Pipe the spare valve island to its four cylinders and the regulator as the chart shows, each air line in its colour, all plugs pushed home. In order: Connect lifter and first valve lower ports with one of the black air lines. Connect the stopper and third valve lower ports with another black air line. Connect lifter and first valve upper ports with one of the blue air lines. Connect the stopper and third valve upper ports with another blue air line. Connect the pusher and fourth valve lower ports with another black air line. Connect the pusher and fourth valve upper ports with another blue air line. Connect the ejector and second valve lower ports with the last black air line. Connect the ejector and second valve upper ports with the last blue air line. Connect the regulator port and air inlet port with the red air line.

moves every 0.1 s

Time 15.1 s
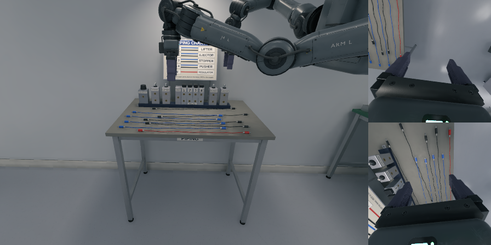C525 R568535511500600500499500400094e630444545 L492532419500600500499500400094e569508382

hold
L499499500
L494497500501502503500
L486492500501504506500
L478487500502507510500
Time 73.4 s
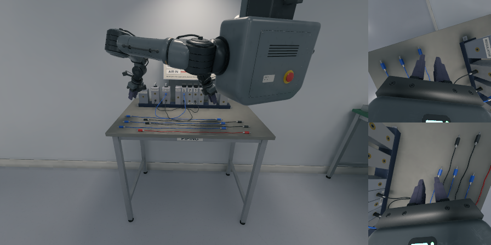C525 R556594522541589522536506407025e581482518 L416591529460588526545494589026e438504442

R506529494497528497500 L495534495497475503500
R501531496497525497500 L499535498497477503500
R500528497497521497500 L501532499497480503500
R500522498498515498500 L501526498498486502500
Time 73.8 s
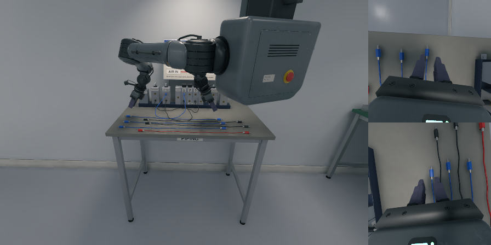C525 R558606520550587500499500400025e579496522 L414606527451587507512499599026e446514456

R500516499499508500500 L501518499499493501500
R500510499 L500510499500497500500
R500505501500501500500 L501506500
R499503500
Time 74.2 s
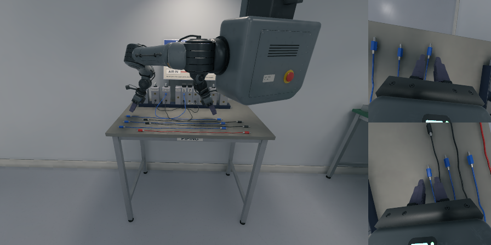C525 R558611520550587495491500400025e579501523 L415611526450587503505500600026e449518460

L500501501
R500500500
hold
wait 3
L500499501
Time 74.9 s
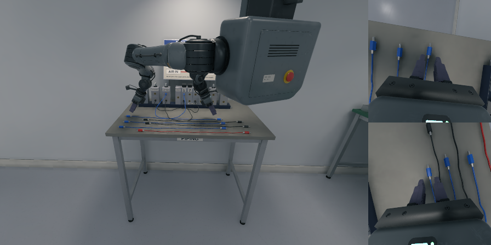C525 R558612520550587495491500400025e578502523 L415612527450587503505500600026e449518460

hold
hold
hold
R505504500500499500500 L495504500
R511509499 L490509500
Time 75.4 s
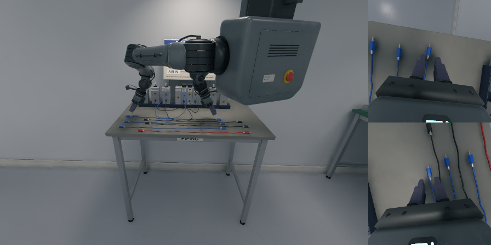C525 R558612520550587496492500400025e579502523 L414612527450587503505500600026e449518460

R517514499500499500500 L487514499499499500500
R518517499501499500500 L486517499
R513516499501499500500e504506504 L490517500
R506514499e500506501 L494514499
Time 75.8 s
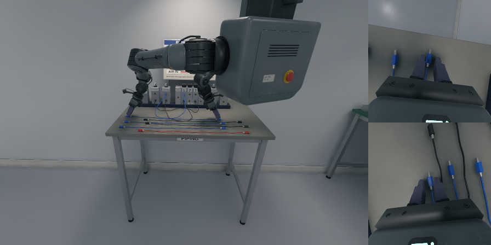C525 R565619519550587497493500400025e582505525 L409619527450587502504501600026e452523462

R502510500e499506500 L498510500
R501507501e499505500 L500507500
R500504500 L500504500
hold
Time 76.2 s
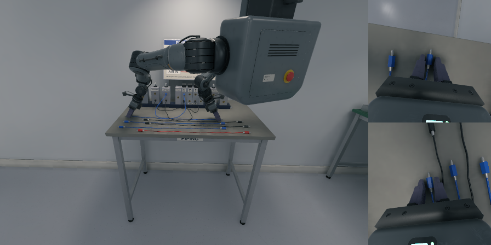C525 R566622520550587497494500400025e581507525 L408622527450587502504501600025e453525463

hold
R499501500500500501475 L499501500500500500475
hold
R499501499500500500500
hold
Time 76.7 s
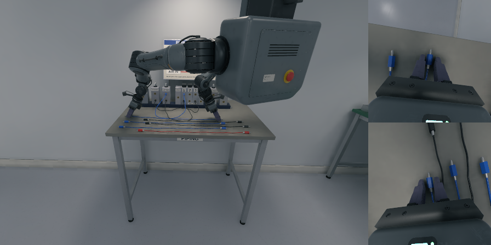C525 R566622520550587497494500400025e581507525 L408622527450587502505501600025e453525463

hold
hold
hold
hold
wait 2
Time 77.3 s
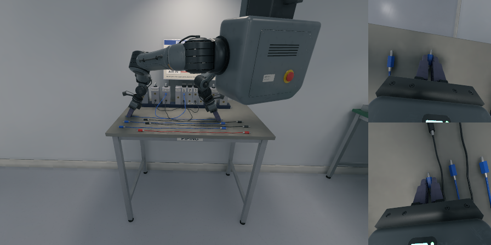C525 R566622519550587497494500400013e581507525 L408622527450587502505500600014e453525463

R500496500 L500495499
R499489501500498500500 L501488499500501500500
R498476501500494500500 L502474501500506500500
R497465501500489500500 L503463501500511500500
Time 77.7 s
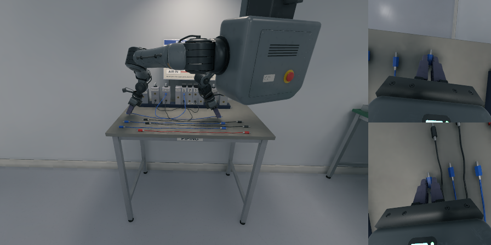C525 R565615520550587500500500400013e582503525 L409614527450586505511500599014e450521460

R496456502500481500500e499459491 L503453502500517500500
R494453503500475500500e498453486 L505449503500523500500e480462468
R491455507500472499500 L509451507500526500500
R486461513500471499500 L514458511500527500500
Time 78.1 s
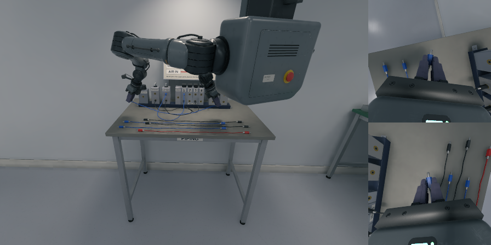C525 R562595522546587519538500408013e581484520 L412593529455586522545500589014e441506448

R477473524500472499500 L523473521500528499500
R470485534500472500500 L531486529500528499500
R464492540500471500500 L538494535500527500500
R460495542501471500500e494502496 L540498537500527500500
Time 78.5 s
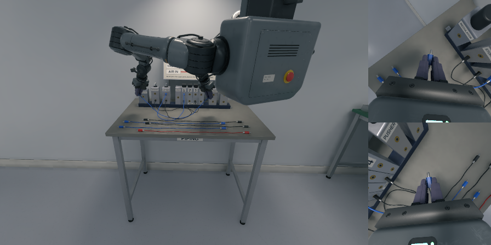C525 R548588538534587537574499433013e578477514 L427587542468587538578501563014e440501446

R459497543501471501500e498510504 L540501537500527500500
R459499543500471501500e505515512 L540502536500527499500
R464502540500471501500e508517515 L537505534500527499500
R470507535501471501500e512518518 L531509530501527500500
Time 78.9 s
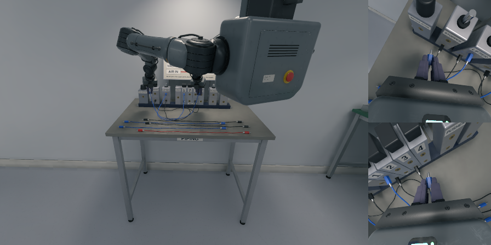C525 R531588556515587547596499471013e579483518 L444588558487587548597501526014e445502454

R479514526501474501500e516521521 L520515522501524500500
R489518518500479501500e520522522 L510517516500520500500
R496515513500486501500e516516516 L504514512500513499500
R499509510500493501500e510511510 L501507509500506499500
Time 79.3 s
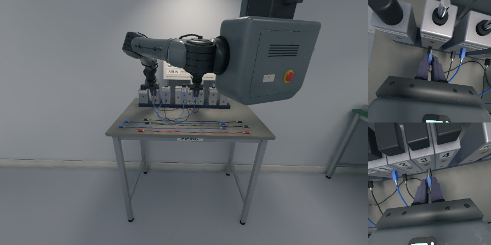C525 R527594563501587550600500498013e586491525 L448594564500587550600500500014e449506460

R499504506e506508506 L499503505500502500500
R500501504e503507504 L500501504
R501501502500500500500e503505503
hold
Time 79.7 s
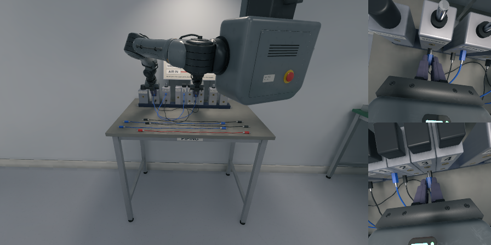C525 R527595565500587550600500499013e588494527 L449595566500587550600500499014e450507461

hold
hold
R500500504 L499499504
R500500508e503505503 L499499507
R501500509e506508505 L500499508
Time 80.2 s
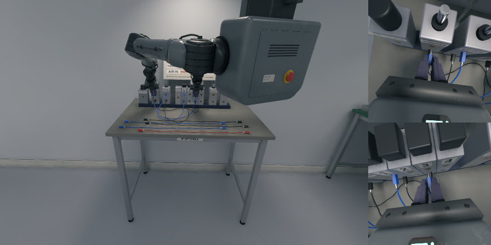C525 R527595566500587550600500499013e589495528 L448595567500587550600500500014e451507463

R501500508e504507504 L501500507
R500500507e502504502 L500501507
R500500508 L500500507
L500499506
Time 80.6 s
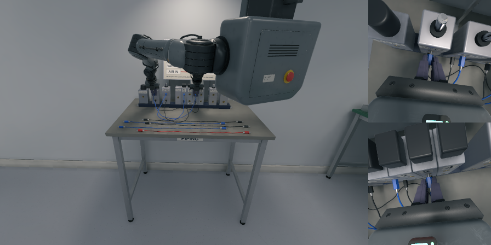C525 R527595569500587550600500499013e590497529 L448595570500587549600500499014e454508465

hold
hold
hold
R500498507 L500498507
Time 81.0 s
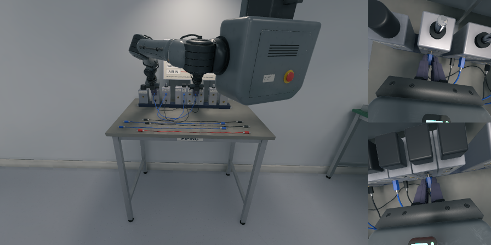C525 R527595570500587550600500499013e590497529 L448595571500587549600500499014e454508466

R500497512 L500497511
R500497514 L500497513
R500496515 L500496514
hold
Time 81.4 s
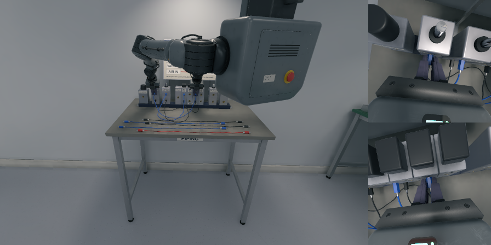C525 R527595571500588548600500499013e590497529 L448595572500588548600500500014e457509469

R500496510
R500498505 L499498504
R500500500 L499500499
R500500499 L500500498
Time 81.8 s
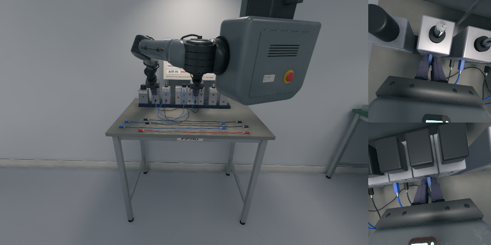C525 R527595571500587549600500499013e590497529 L448595572500587549600500499014e456509467

hold
hold
R501500500500500500515 L500500499500500500514
R501500500500500500512 L500500499500500500512
hold
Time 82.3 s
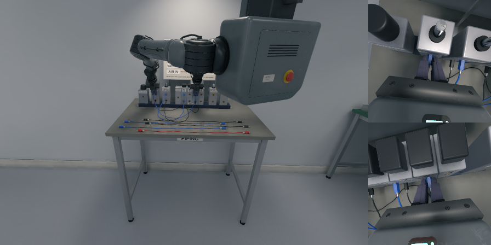C525 R527595571500587550600501499013e590497529 L448595572500587550600500500014e455509467

hold
L500499499
hold
R499499499
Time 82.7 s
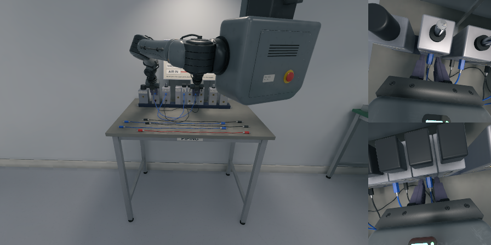C525 R528595571500587550600500499025e590497529 L448595572500587550600500500026e455508467

R500496496 L500496497
R501492492500501500500 L500492492500499500500
R503487484500505500500 L499487484500495500500
R509484474500510500500 L499485475500491500500
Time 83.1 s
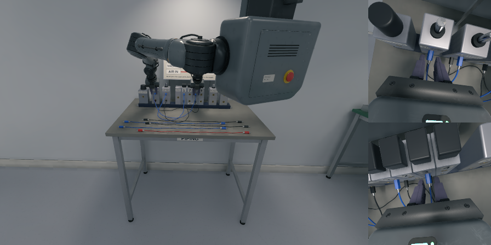C525 R528591567502587550600501496025e590495529 L448591568498587550600500503026e452506463

R522489466500517500500e496485494 L499489466500484500500e481485473
R535497461500523500500e493479490 L500496461500477500500
R547502459500527499500e492474487 L501502460500473500500
R553506460500529499500e493473486 L500506461500472500500
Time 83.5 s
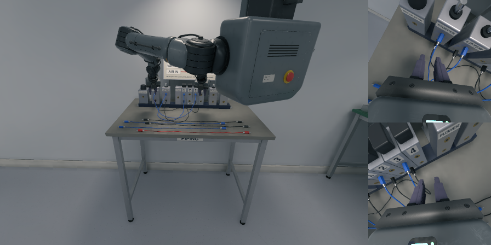C525 R542589551517587547594501465025e589486525 L448589552483586547594500534026e444501452

R556508460500530499500e495478488 L500508461500472500500
R556508459499530499500e500484493 L501509460499472500500
R555508459499529499500e506490499 L501509460499471500500
R555508459499530499500e513499507 L501508460499471500500
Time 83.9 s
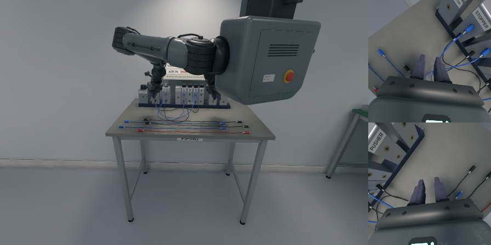C525 R562592535533587537573501432025e589479522 L448591536467586538575500566026e442502449

R554509458499530500500e518506513 L501509460499472500500
R551510460500529500500e518506513 L502510462500472500500e506499510
R542515466499529499500e516513513 L502516467500471500500e511497518
R531522474499529499500e515522516 L500523475499471500500e517498526
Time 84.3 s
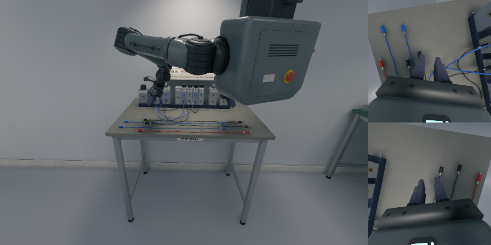C525 R586597515547587517532501405025e596482528 L448597518453586519535499594026e444502452

R517528485499527500500e511528515 L500529486499474500500e519507527
R507530493499522500500 L500531493499478500500
R502524497500514500500 L500526496499486500500
R500516498500507500500 L500517499500493500500
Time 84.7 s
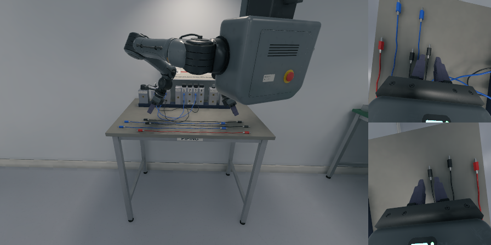C525 R591609511550587501500501400025e600493533 L448609513450586502504500600026e451507462

R499510499500503500500 L500509500
R500505500 L501505501
hold
L500500500
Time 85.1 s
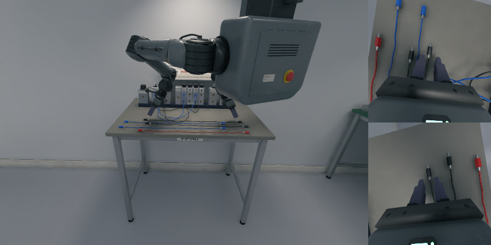C525 R591612511550587499498500400025e599496533 L448612514450586501502500600026e452509463

hold
hold
R505504501 L495504500
R511509501 L489509500
R516514500499500500500 L485514499499499500500
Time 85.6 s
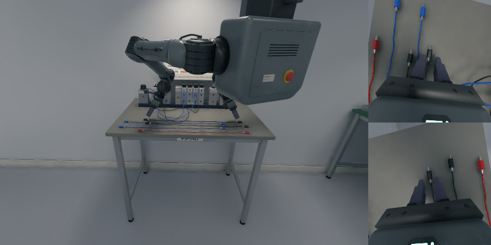C525 R594614511550587499498500400025e601497534 L445614514450586501501500600026e451510462

R518516500 L484516500
R513516501 L489516500
R506514501e504513503 L494514500
R502510500e504516502 L498510500
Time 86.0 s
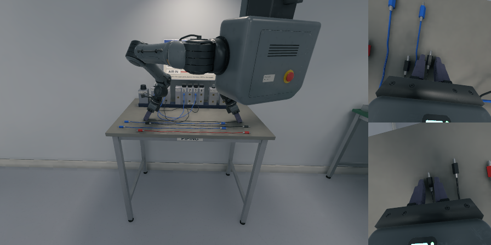C525 R599621511550587499498500400025e604503536 L440621514450586500501501600026e451515462

R500507500e505512503 L500507500
Re502507501 L500504500
R500501500
hold
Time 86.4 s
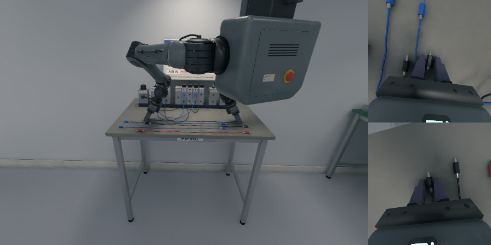C525 R599622511550587499498500400025e605506536 L441622514450586500501500600025e451516463

R500501500500500500475 L500501500500500499475
hold
L500501500500500500500
hold
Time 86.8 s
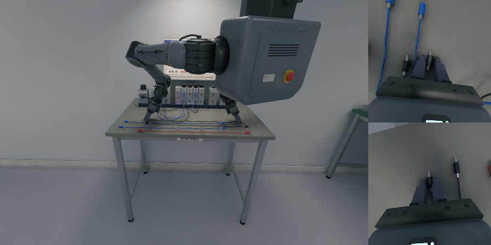C525 R599622511550587499498500400014e605506536 L441622514450587500501500600018e451516462

hold
hold
hold
hold
R500495499 L500495499
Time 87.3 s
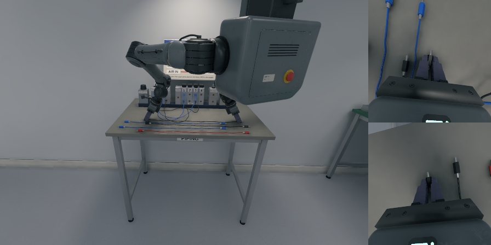C525 R599622511550587499498500400013e605506536 L441622514450587500501500600014e451516463

R500488498500499500500 L501488497
R498475495501498501500 L502474494500502500500
R496462489501496501500 L503462489500504500500e489472484
R495452483501493501500e499462493 L505452482500507500500
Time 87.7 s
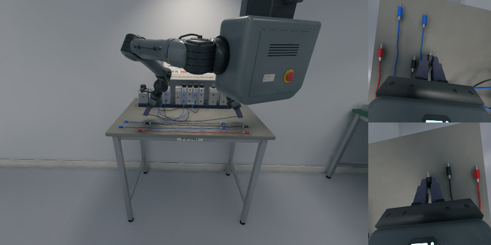C525 R598609508549587502503501400013e606498536 L442609510450587503506500600014e448508458

R493449481502490502500e489450484 L509449480500510500500e487462472
R491458490503487503500e487452480 L519457489500514499500e495463483
R488470505504483503500 L531469504500517499500e503473496
R485482521505479504500 L544482521500521500500e511486512
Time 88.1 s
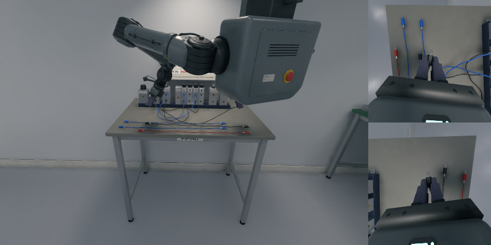C525 R593592506542589518525507404013e602479529 L452592508453587515528499596014e445493450

R482492533506476505500 L553492532500524500500e518492524
R480497538506475506500 L557496538501525499500
R478497538506475507500 L558497539501526499500
R478497538506475507500 L558498538501526499500
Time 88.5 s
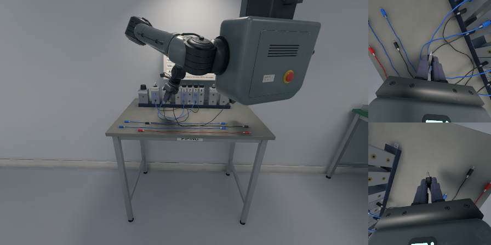C525 R584590523523590538558519421013e604474527 L478590524463587532563498578014e454492462

R478497538507475507500e522500507 L559497537501526499500
R478497538507474507500 L559496538501526499500
R478498536506474507500e538509513 L559497538501526498500
R477497536506474507500e551520517 L559497537501526498500
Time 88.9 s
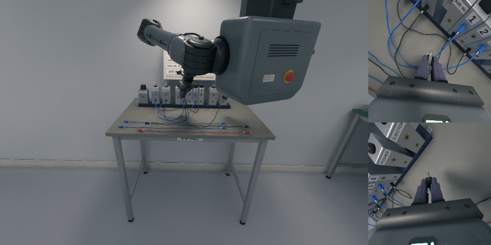C525 R574589539497586550581531451013e617475531 L504589540480587544588497547014e464492472

R477497536506475507500e563530517 L559496536501525499500
R478497535506475507500e569537512 L559497536501525499500
R479498534506475507500e570540505 L557499535501525499500
R483505531506479506500e558543501 L548505530501521499500
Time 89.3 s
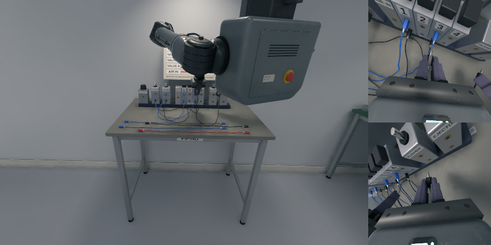C525 R565588554471580552590542486013e644490536 L530588555498587549599496511014e476494480

R488514525505484505500e540539499 L537514524501516499500
R493527517503491503500e521535500 L520527516501510499500
R497536510501496502500e511538502 L507537509
R499538507 L500537506
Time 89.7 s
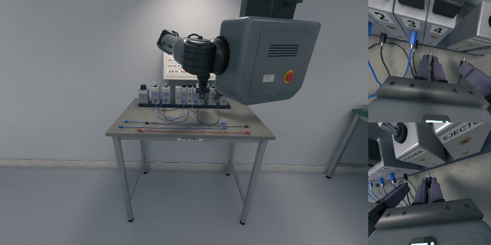C525 R562601561462577550589545499013e655506536 L538601561505587550600495499014e484502485

R501533506 L499532506500500500500
R501521507 L498521507
R500511507 L499510507
R500505505 L500503506
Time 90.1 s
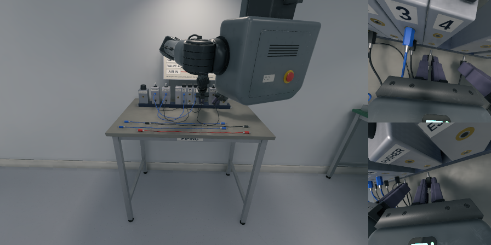C525 R562609564461577550589545499013e654512536 L538608565505587550600495499014e487509487

R500502503 L499502503
L499501501
hold
hold
R501499504 L500500504
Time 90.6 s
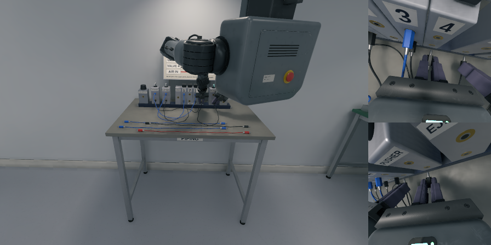C525 R562609565461577550589545499013e654512536 L538608565505587550600495499014e487510487

R501499508 L499500508
R500499510 L499500509
R500500508 L500500507
R500500507 L500500507
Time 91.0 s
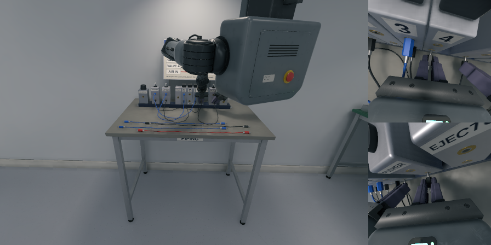C525 R563609568461577550589545499013e655512536 L538609569505587550600495499014e489511488

R500500507 L500500507
R500500506
L499499504
hold
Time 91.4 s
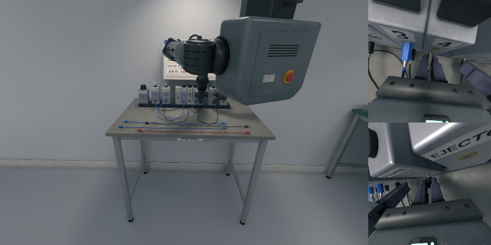C525 R563609569461577550589546499013e655512536 L538609570505587549600495499014e490511488

hold
R500499507 L499498507
R500498512 L499497511
R500497514 L499497513
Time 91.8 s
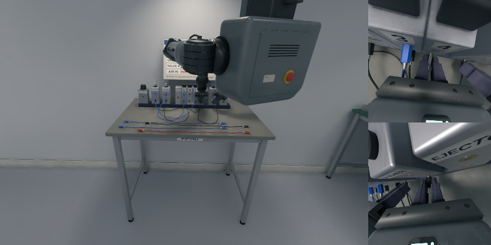C525 R563609570461578549589545499013e655512536 L538609571505587549600495498014e491511488

R500496515 L499496515
R500496513
L499496510
R500498506 L499498505
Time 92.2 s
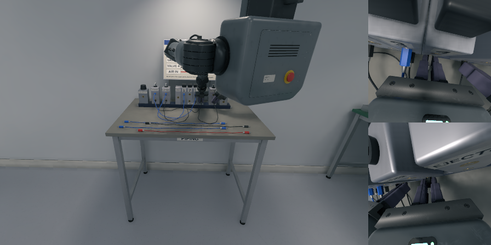C525 R563609571461578548589545499013e655512536 L538609572505588548600495499014e493512489

R500500501e497499501 L499500500
R500500500 L499500499
hold
R501500500
hold
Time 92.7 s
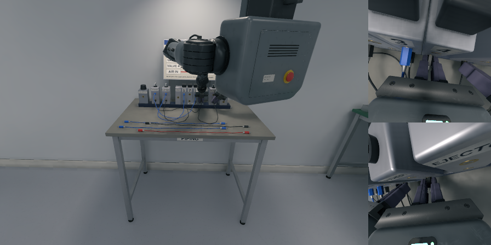C525 R563609571461577550589546499013e654512536 L538609572505587550600495499014e491512488

R501500500500500500515 L500500499500500500514
R501500500500500500512 L500500499500500500512
hold
hold
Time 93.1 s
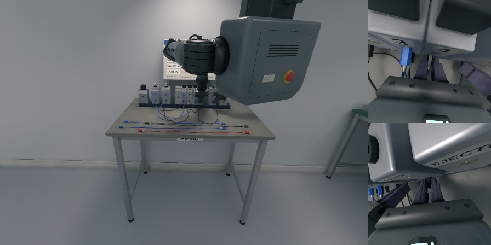C525 R563609571461577550589546499014e654512536 L538609571505587550600495499023e491512488

hold
hold
R499499499 L500499499
R501496497 L500496497
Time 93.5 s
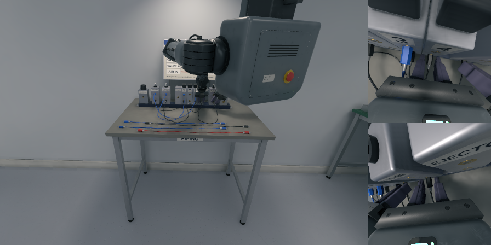C525 R563608571461577550589546499025e654512536 L538608571505587550600495499026e491511488

R503492494 L499491494
R505481489 L499480490
R505470485500501500500 L498469485500499500500
R504463482500502499500 L494463482500498500500
